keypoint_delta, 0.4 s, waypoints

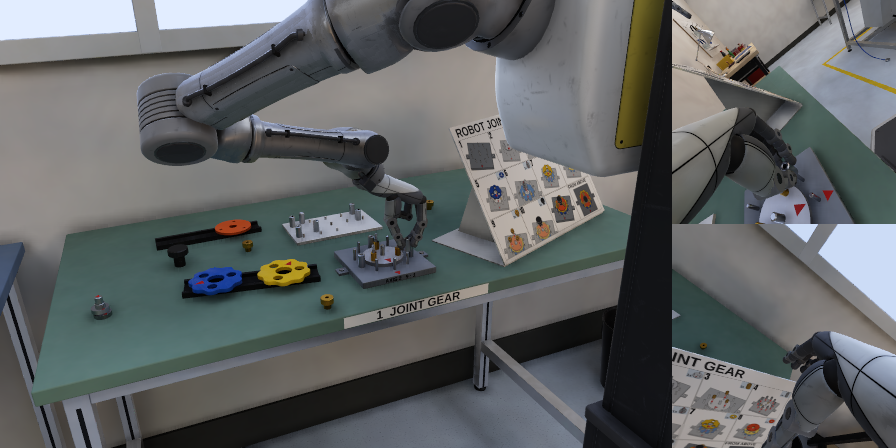R 501 161 1271, 0 100 0, -35 0 94, 104, tips 9 -10 133, 25 112 135, 7 113 135, -11 113 131. L 119 446 1015, 5 100 2, -93 5 -35, 4, tips 17 -39 134, 26 -60 135, 7 -58 134, -12 -47 60. Base. Camera 514, -2 37 93, 100 5 0

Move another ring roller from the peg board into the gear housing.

R500500500499500500500500500t500500500i500500500r500500500 L499518501505500501497500498t500492498i498506498m499503498r500501500 B500500500
